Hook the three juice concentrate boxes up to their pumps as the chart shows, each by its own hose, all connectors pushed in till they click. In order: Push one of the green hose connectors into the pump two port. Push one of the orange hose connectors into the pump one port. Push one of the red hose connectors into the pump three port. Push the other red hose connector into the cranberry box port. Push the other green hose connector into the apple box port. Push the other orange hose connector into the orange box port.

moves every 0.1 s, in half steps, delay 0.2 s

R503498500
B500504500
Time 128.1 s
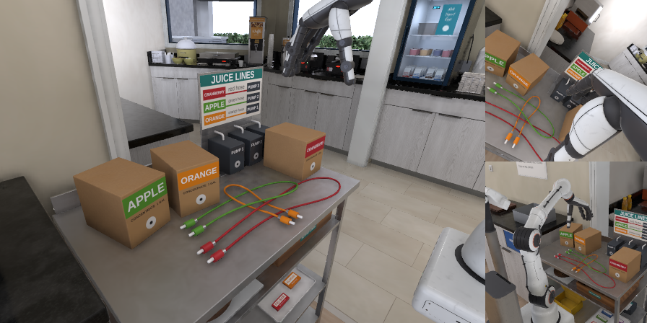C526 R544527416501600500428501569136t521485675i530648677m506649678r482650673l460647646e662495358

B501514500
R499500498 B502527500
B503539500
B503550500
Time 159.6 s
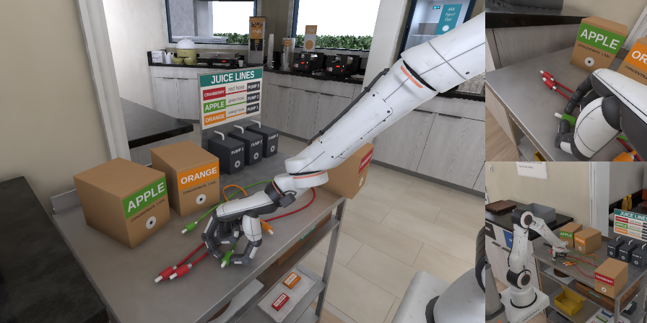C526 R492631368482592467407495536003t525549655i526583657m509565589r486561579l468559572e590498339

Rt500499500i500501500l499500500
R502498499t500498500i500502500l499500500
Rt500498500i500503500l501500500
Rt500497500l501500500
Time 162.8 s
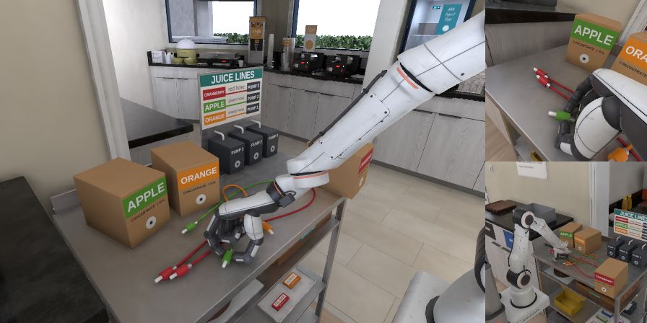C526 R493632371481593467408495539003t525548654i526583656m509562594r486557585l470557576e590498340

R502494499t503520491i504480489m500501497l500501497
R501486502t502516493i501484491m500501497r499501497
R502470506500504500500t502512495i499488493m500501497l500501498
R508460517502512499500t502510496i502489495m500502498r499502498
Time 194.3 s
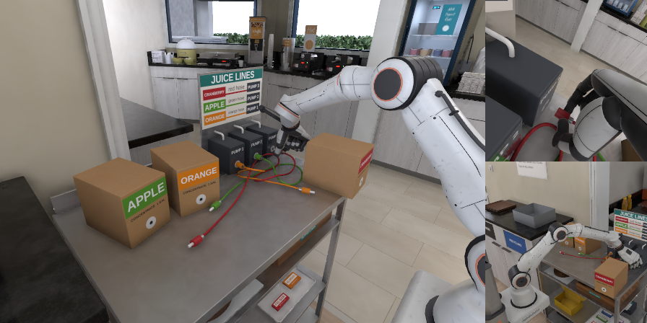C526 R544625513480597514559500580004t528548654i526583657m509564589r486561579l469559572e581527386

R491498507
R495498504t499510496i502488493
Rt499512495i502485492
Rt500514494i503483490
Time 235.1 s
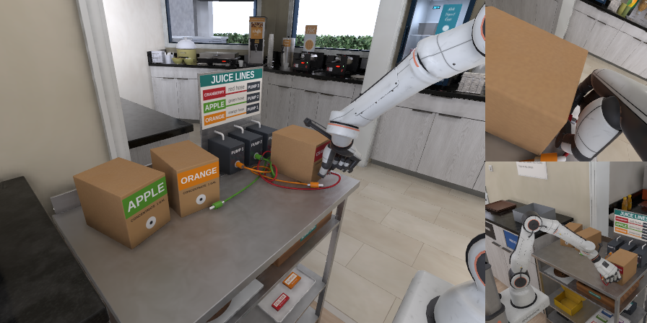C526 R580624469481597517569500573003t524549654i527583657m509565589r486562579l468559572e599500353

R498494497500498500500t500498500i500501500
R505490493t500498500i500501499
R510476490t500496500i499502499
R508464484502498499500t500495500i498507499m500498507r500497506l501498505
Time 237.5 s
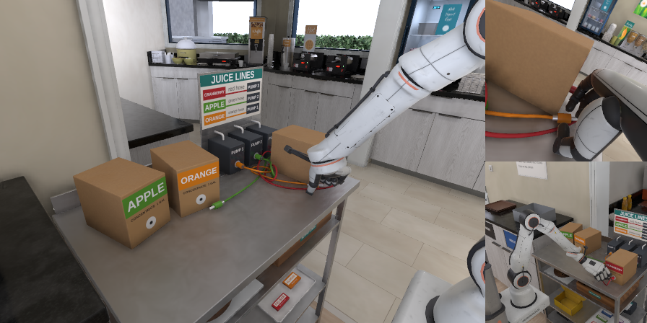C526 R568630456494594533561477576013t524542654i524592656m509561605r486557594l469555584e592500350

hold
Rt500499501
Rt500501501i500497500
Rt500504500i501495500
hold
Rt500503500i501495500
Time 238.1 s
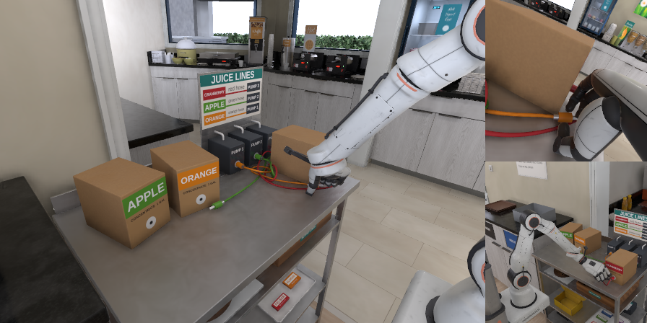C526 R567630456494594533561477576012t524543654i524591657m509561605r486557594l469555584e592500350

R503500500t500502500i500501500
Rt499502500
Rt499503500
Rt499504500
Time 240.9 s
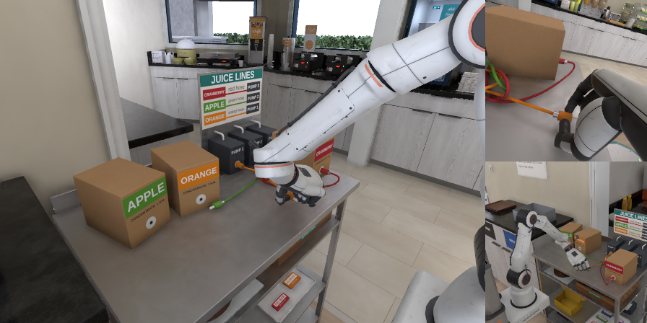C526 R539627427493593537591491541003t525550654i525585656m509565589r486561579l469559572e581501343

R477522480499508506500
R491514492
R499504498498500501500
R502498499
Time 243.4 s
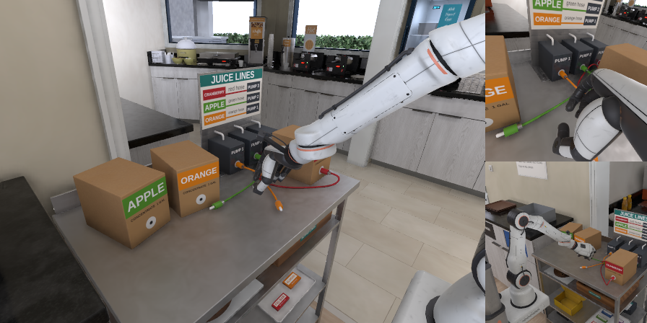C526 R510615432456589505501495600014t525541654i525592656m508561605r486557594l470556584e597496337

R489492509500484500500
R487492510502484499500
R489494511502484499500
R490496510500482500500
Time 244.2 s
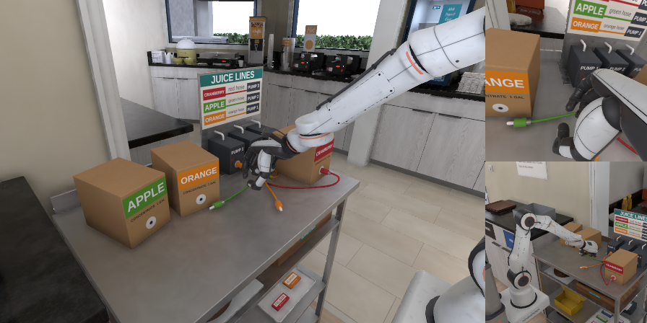C526 R505615436460591490466495594014t525541654i525592656m508561605r486557594l470556584e594498345

R473522521501448489500
R484536512502468493500
R494536505502486499500
R497520500
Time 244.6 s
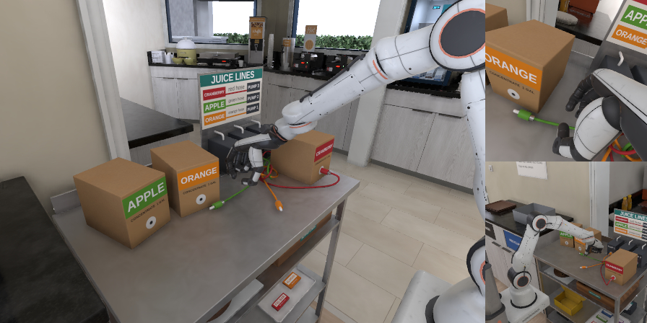C526 R498618441477595477430500571014t525541654i525592656m508561605r486557594l470556584e587505360

hold
R502498499501500502500
hold
hold
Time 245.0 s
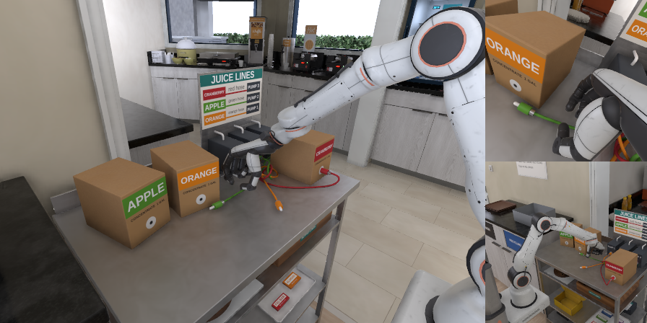C526 R497623442479595476425500567014t525541654i525592656m508561605r486557594l470556584e585508364

R491512492t500505500i500496500
R484524487
R484530487i500496500
R491526492t500499500i500499500
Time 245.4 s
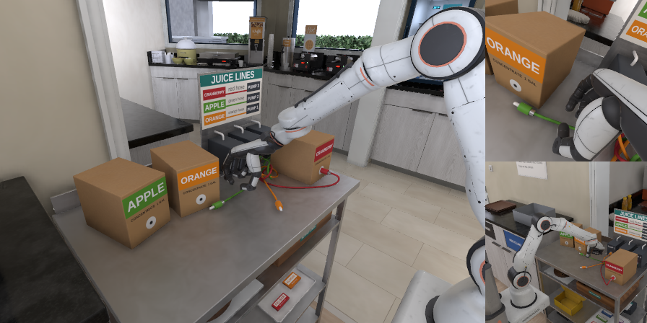C526 R497624441479595477425500566013t525542654i525592656m508561605r486557594l470556584e584508364

R495524494500502500500t500503498i501495498m500501498r500500498l500500498
R499520496t499501500i500497500m500501501r500500501l500500501
R502510499t500503499i501495499m500501500r500500499l500500499
Rt500499501i500500501m500500502r500500501l500500501
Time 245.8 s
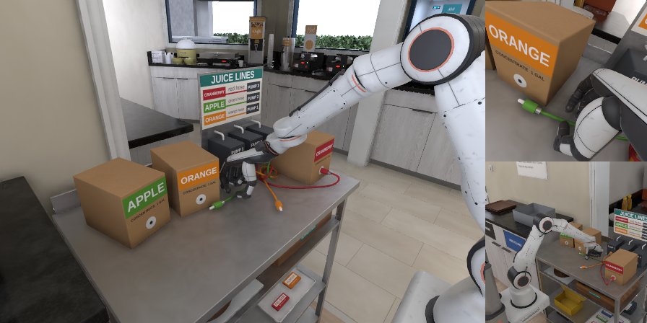C526 R494631439479595476425500567008t525546654i525589656m508561604r486557593l470556584e582510366

Rt500502499i500497499m501500500r500500499
Rt500499501i499501501m500500501r500500501
Rt500501501i500498501
Rt500503501i500496501
Rt500504500
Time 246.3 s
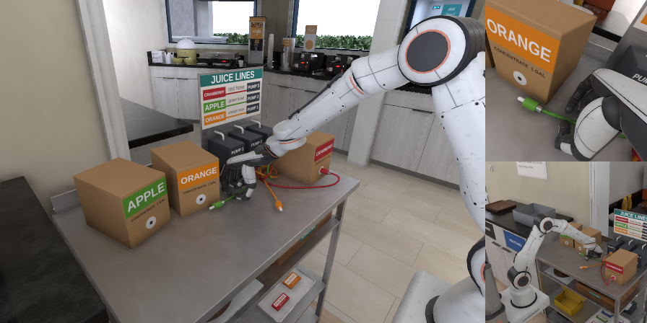C526 R494632439479595477426500567004t524548654i525586656m509562605r486557593l469556584e581511366

R500500497t500504500i501495500
Rt500504500i501495500
Ri501495500
Rt500503500i500495500
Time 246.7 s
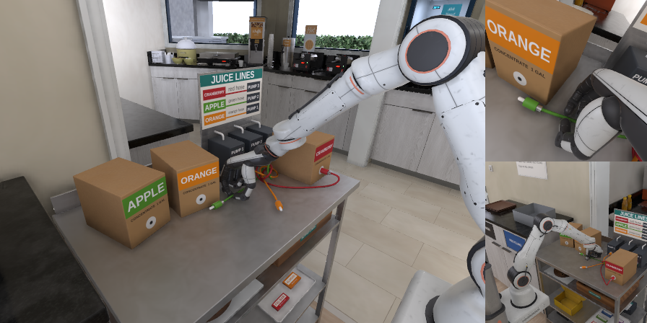C526 R494632439479595477426500567000t525552654i526581657m509562605r486557594l469556584e581511366

Rt500503500i500495500
Rt500504500i500494499
Rt500501499i500498499
Rt500505498i501494497m500500499r500500498l501500499
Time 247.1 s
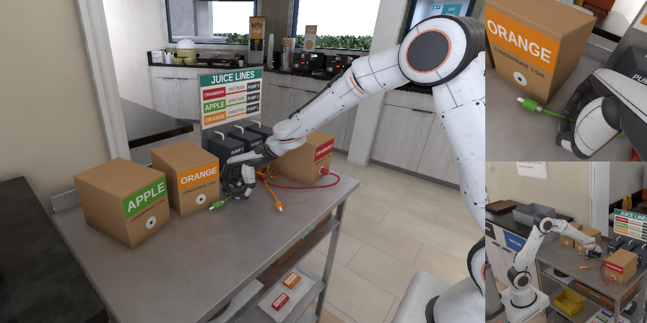C526 R494632439479595477426500567000t525553655i526578658m509562605r486557594l469556584e581511366

Rt501509495i502490494m500500496r500500496l501501496
Rt501512495i502488494m500500495r500500496
Rm500500495r500500496l501501496
Rm500500495r500500496l501501497
Rm500500496r500500496l501501497
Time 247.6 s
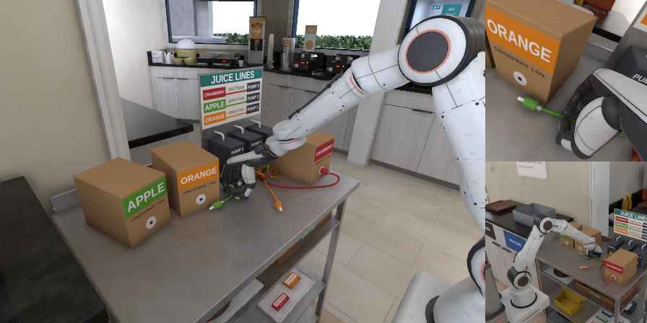C526 R494632439479595477426500567000t525554654i526575657m509562601r486557590l470557581e581511366

Rm500500496r500501496l500501497
Rm500500496r500501496l500500497
Rm500500496r500501496l500501497
Rm500500496r499501496l500501497
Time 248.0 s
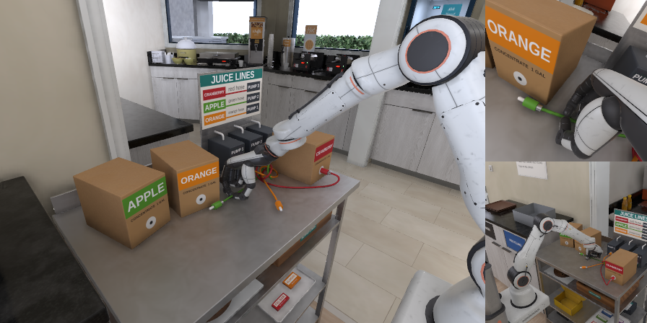C526 R494632439479595477426500567000t525555654i526575657m509562596r486557586l470558577e581511366

Rm500501497l500501497
R503496498m500501497r499502498
R505490493500498500500m500502498r500502498
R512484483500494500500t501509496i502491495
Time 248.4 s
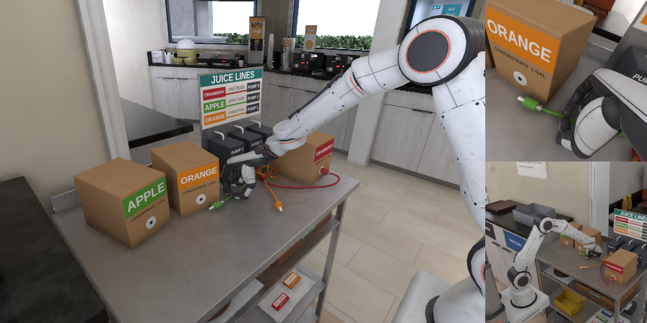C526 R494632439479595477426500567000t525555654i526575657m509562591r486558581l469559574e581511366

R519482470502490499500t500506497i501494497m500501499r500502498l500501499
R529484456500486500500t500505498i501495498
R536490449500484500500
R538500447500482500500i501494497
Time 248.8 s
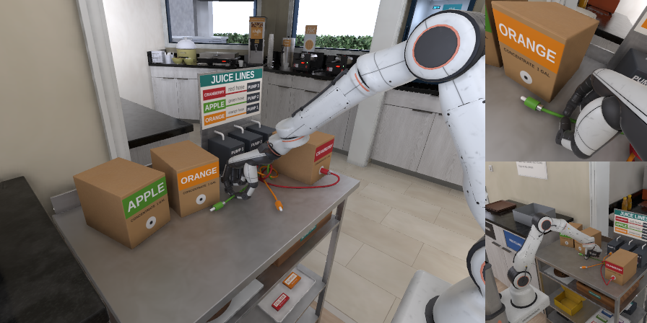C526 R496630436480595476423500564000t525555655i526576657m509564589r486560580l469559572e583508364

R532508450498484501500t500507497i501493496r499500500
R526512459497486500500t501509496i502492495
R522514467499488498500t500507497i501493496
R514508482t500506497i501494497
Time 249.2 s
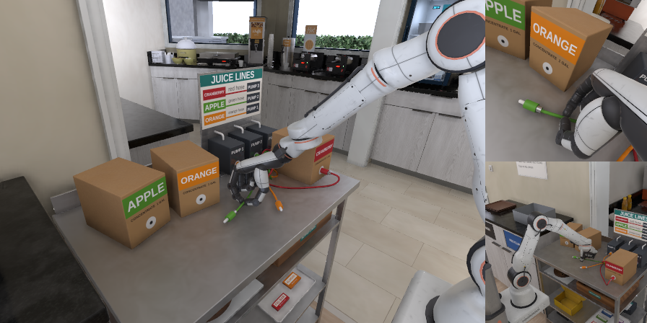C526 R504630424483595474415499553000t525554655i526576657m509564588r486561579l469560572e588504359

hold
hold
hold
hold
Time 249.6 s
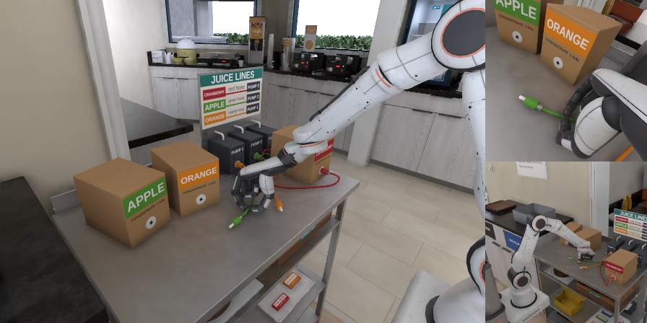C526 R507632421484595474413500550000t525554655i526576657m509564588r485561579l468560572e588504358

R502496499
R502494499t500502498i501498498m500500503r500499502l501499502
R500492497t499495499i499507499m500498510r501497508l501498503
R500488497t499488500i498514499m500496511l502496510
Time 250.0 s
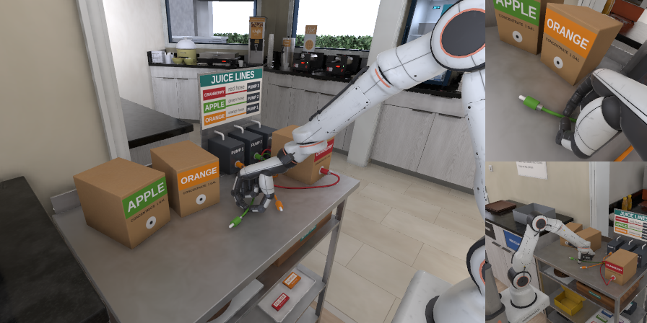C526 R507632421485595473413500550000t525554655i526576657m509564588r485561579l468560572e588504358

R498478494498500501500t500488500i498514499m500499511r500498511l501497510
R496470488m499500507
R492474481494504502500m499502505r500500506l500499503
R490480475491508505500t500499500m500500503l501500502
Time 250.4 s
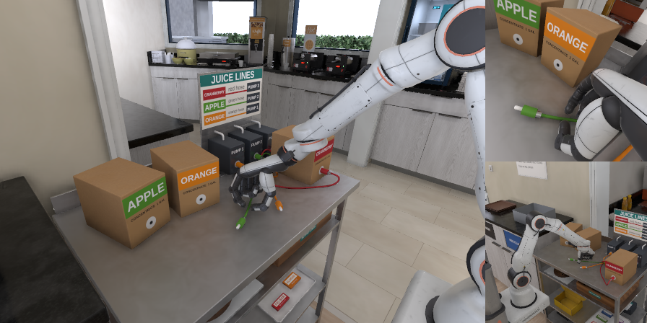C526 R506628420484595473413500550011t524543655i525590656m509561601r486557590l470556582e590503356

R488488471488508507500m500500502
R489492473488508507500i500499500
R495496484
hold
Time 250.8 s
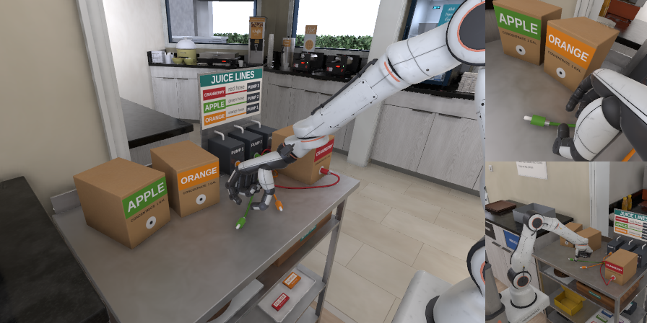C526 R504625415480593468416500554015t524541655i524593656m509561605r486557594l470556584e590502354

hold
R498504484500486503500
R494512467500474503500
R492520461500470500500
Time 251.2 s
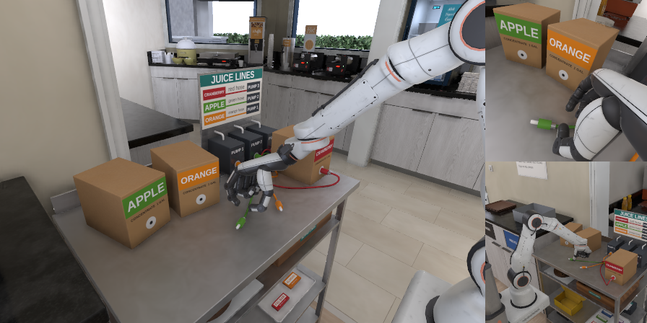C526 R503624413478591466417501556015t524541655i524592657m509561605r486558594l470556585e591501353

R493524465500474500500
R494528477498484501500
R499526488498492501500
R502516496
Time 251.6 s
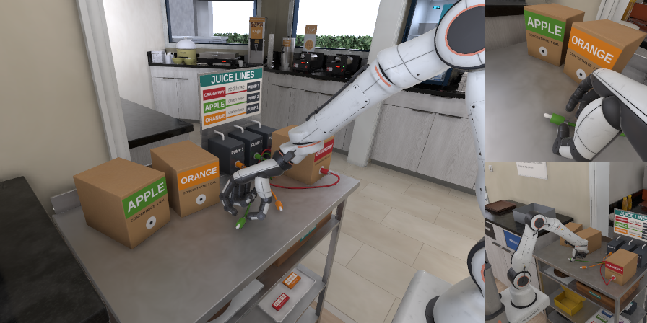C526 R501628405485591462408500538015t524541655i524592657m509561605r486558594l470556585e587504357

hold
hold
Rt500504500i501495500
R502500499
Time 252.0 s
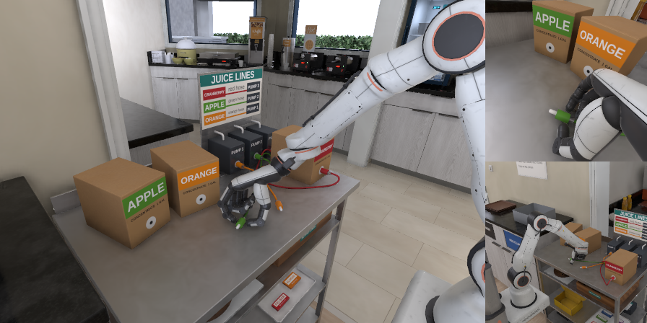C526 R501632404486591461406500535014t525541654i524592656m509561605r486558594l470556585e586505359

Rt500504500
Ri500495500
Rt499502500i500495500
Rt499502500i500495500
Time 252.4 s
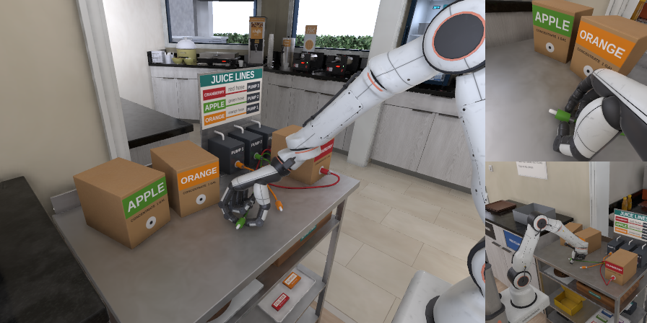C526 R501632404486591461406500535008t525545654i525588656m509561605r486558594l470556585e586505359

Rt500503500i499500500
Rt500507497i501493496m500500498r500500498l500500498
Rt502515493i503484492m500500496r500500496l500500496
Rt502518491i504480489m500500495l501500496
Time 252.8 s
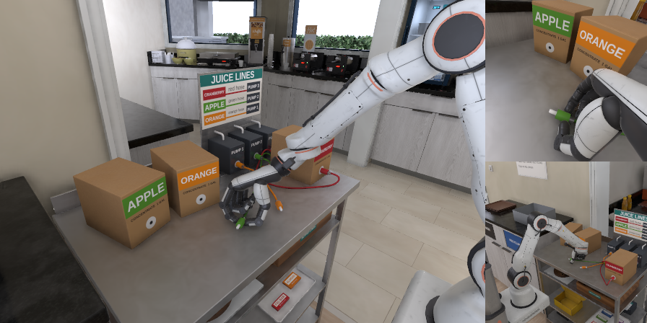C526 R501632404486591461406500535005t525546655i525585657m509561605r486558594l470556585e586505359

Rt502513494i503486493m500500495r500500496l501501496
Rt501511496i502489495m500500495r500500496l501501496
Rt501509497i502490496m500500496r500500496
Rm500500496r499501496l500501497
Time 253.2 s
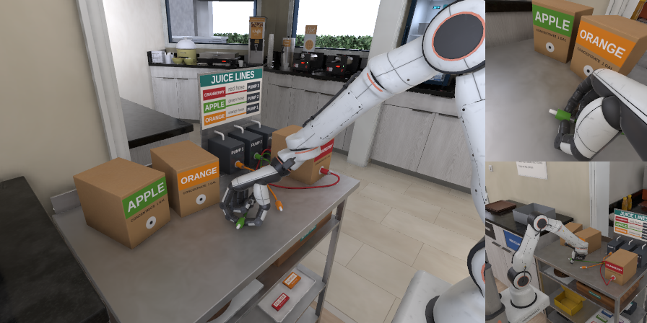C526 R501632404486591461406500535003t525548654i526583656m509562598r486557588l470557579e586505359

Rm500500496r499501496l500501497
hold
R502496499m500500496r500501496l500501497
R502490499
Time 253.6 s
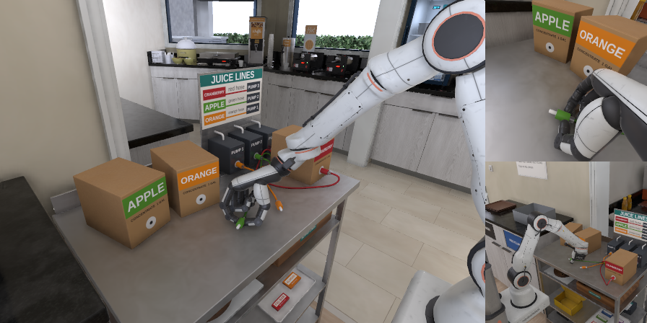C526 R501632404486591461406500535003t525548654i526583656m509562594r486558584l470558576e586505359

R500476497501504502500m500501497l500501498
R496460495501508502500m500502498r500502498
R484450490503520500500t502511495i502488494
R465450482506540501500t502513494i502486493
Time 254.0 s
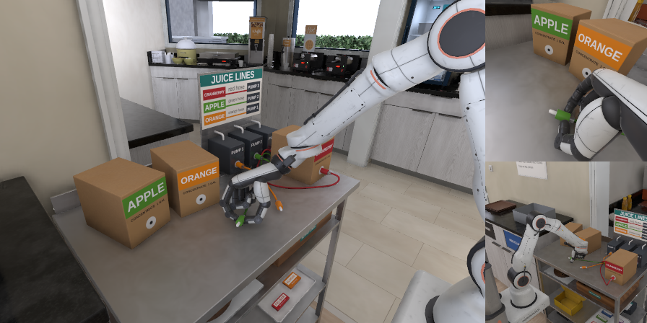C526 R501629404484591462407499537003t525548654i526583656m509562590r486559581l469559573e587504358

R452456472508556504500t502516493i503484492r499501499
R446460467509564505500t502518492i503482490
R442468465508564504500t503520491i504480489
R442482465503562500500t504522489i505478487
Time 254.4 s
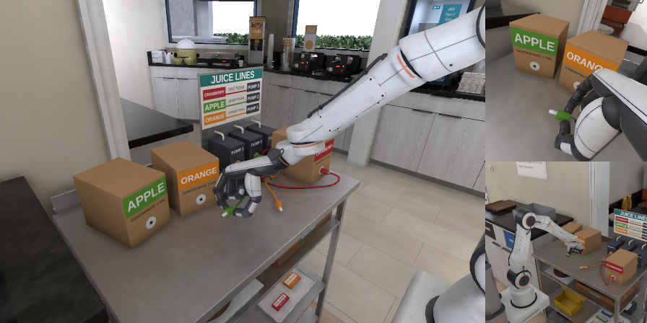C526 R492619400472592472424496565004t524548654i526583656m509564589r486561580l469559573e592498344

R440492466500562500500
R438496467500562500500
R436496467500564500500
R437500466500564500500
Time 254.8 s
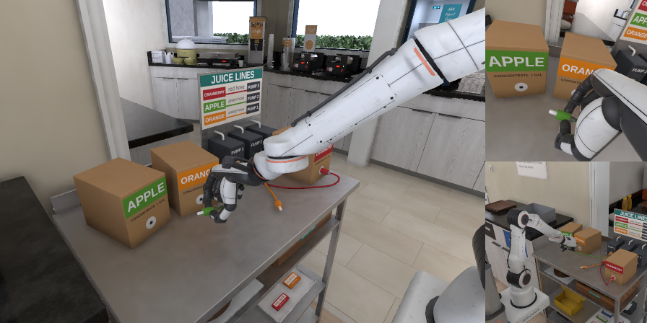C526 R478616394462592489462495592003t524549654i526582656m509564589r485561579l469559573e592496334

R440504466498564501500
R444510468496566501500
R448516470494564502500
R452520474494558502500
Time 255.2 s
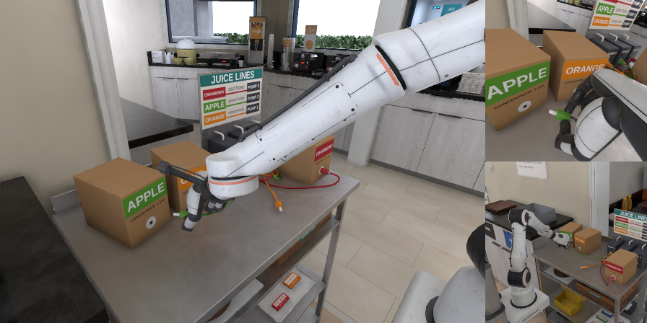C526 R464617388461591510516496599003t524549654i526582656m509564589r485561579l469559573e572503331

R460528481495548504500
R473538491497528502500
R486534498497512502500
R496514501498504501500
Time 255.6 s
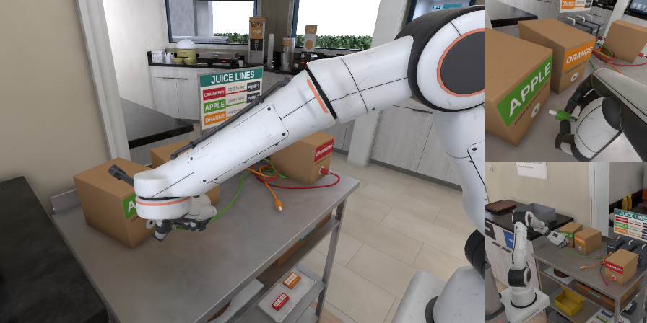C526 R455623384464591520548500588003t524549654i526582656m509564589r485561579l469559573e555513330

Rt504519491i504480489m500501499
Rt504522489i505478487
hold
Rt504522490
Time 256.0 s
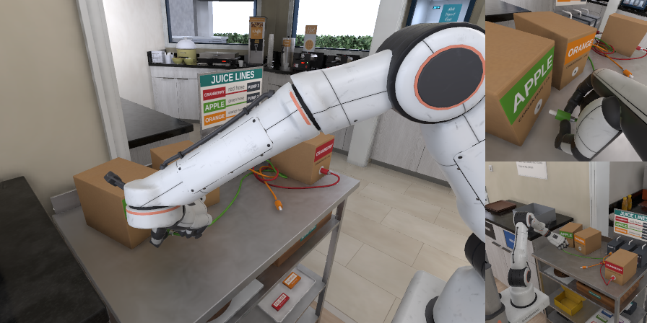C526 R454625384464591520550500587003t524549653i526582656m509564589r485561579l469559573e553514330

Rt504520491i504480489r500501499l500500499
Ri504479488
R497498502498504497500t504522489i504478487
R491498507497508492500l501500500
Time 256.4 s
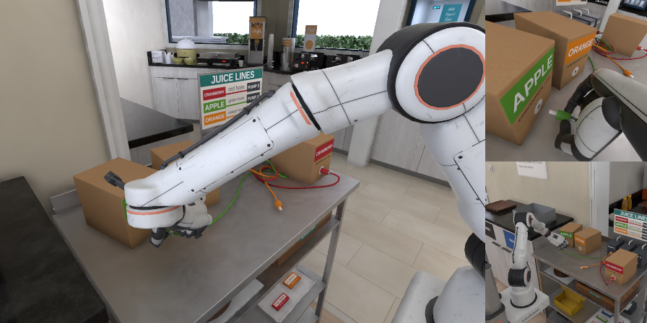C526 R454625384464591520550500587003t524549654i528582656m509565588r486561579l468559572e553514330

R487498510494510489500t505522490
R486498511493512488500t505518492i500481489
R484498512494510489500t505513495i499485492m500500498r500501498l500501499
R485500510497506492500t504510496i498489494
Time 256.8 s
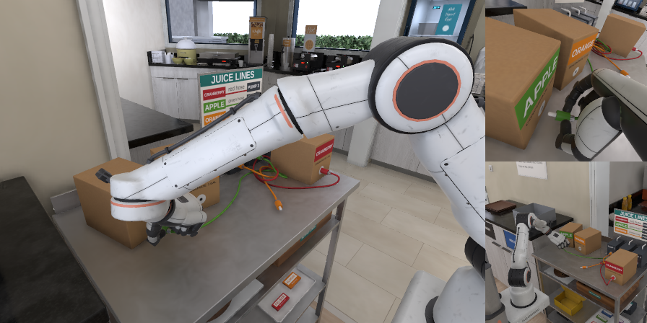C526 R452625386471594519555500584003t523549653i529582656m509565588r486561579l469559572e549518331

R486498508498504497500t505509496m500500499r500501499
R488496507i501490495m500500501r500500501l501500501
R492498506
Rt503510496i502491495l501499501
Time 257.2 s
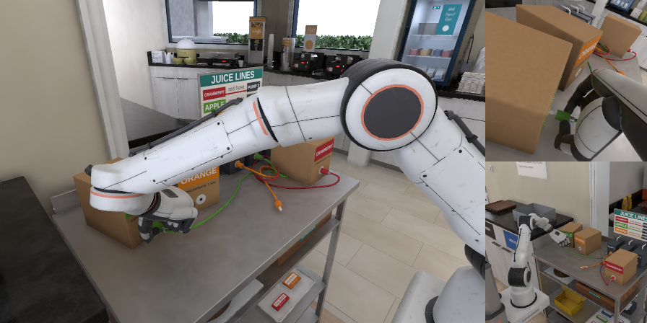C526 R449625388477596517559500581005t525547654i526582656m509565587r486562578l468560571e543524333

R500496503t503512496i502488494m500500501
Rt504515494i503486492
Rt504517493i503484491
Rt505520491i504481489
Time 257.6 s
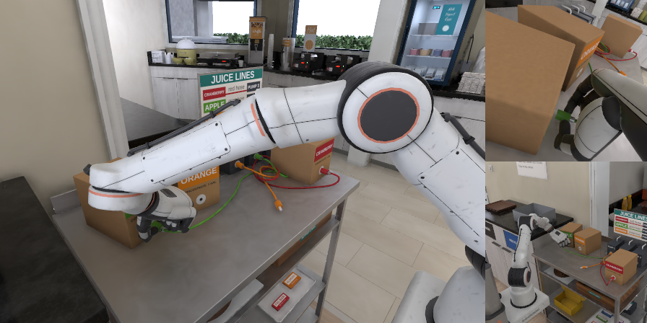C526 R448625388477596517558500581004t525548654i526582656m509565588r486562579l468559572e543525333

R500496503t505522489i505479487
R497496505497500502500t505522490
R489494509491500507500
R483494511497500502500
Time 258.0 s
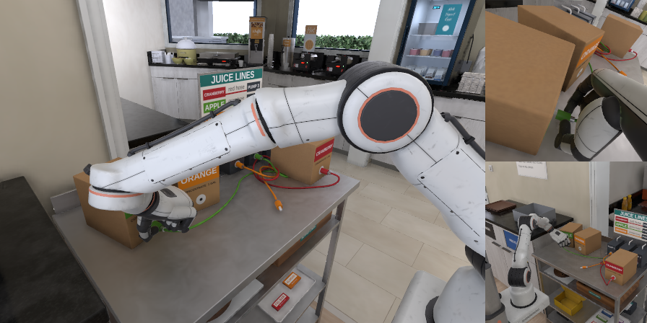C526 R448625388476596517558500581004t525548653i526582656m509565588r486562579l468559572e543525333

R480494510514500492500
R479494506518498491500
R482494506503498500500t504521490i505478487
R491494505492500506500
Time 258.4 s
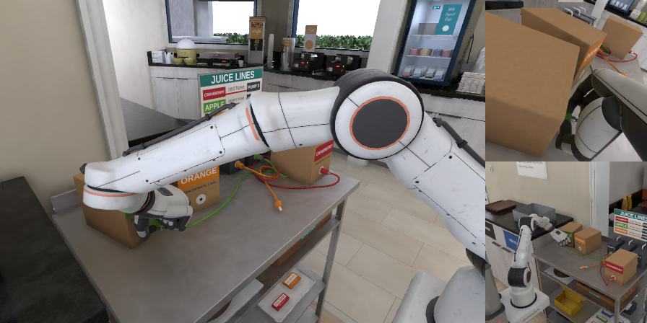C526 R446625390478596520559497581003t524549653i525583656m509565588r486562579l468559572e541528334

hold
hold
R492496503t504516493i504482491
R495496504t501505498i501493498
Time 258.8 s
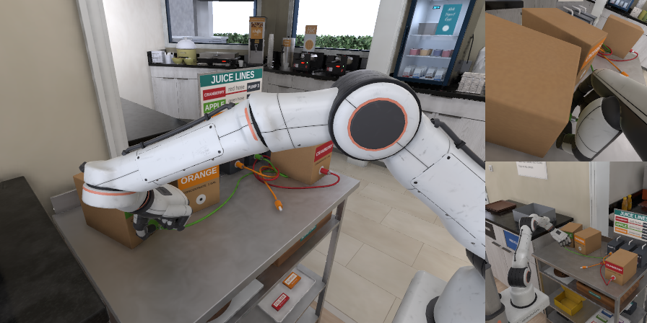C526 R445625390477596518559500581003t522550653i525583656m509565588r486562579l468559572e540528334

R497496502t500499500i500500501
R498496501t500499500i499501500
R500498500t501498500i500501499
R504498499t501498500i500501499
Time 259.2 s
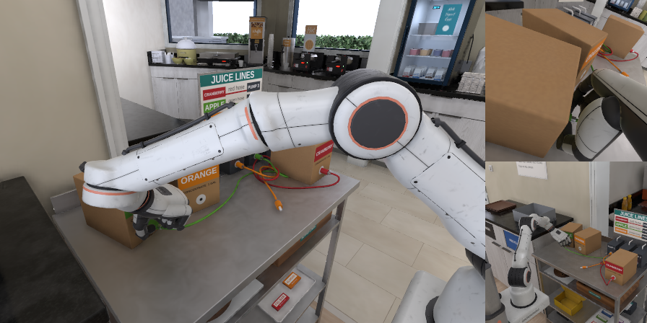C526 R445625390476595518559500581006t521548653i525585657m509565588r486562579l468559572e541528334

R509494498t501494500i499505499m500499503r500499502l500499502
R512486496t501494500i499507499m500498509l501496504
R517466492t501496501i499506500m500497510r500497508l500499506
R520450490502496499500t501498501i499502500m500498511r500498505l502497505
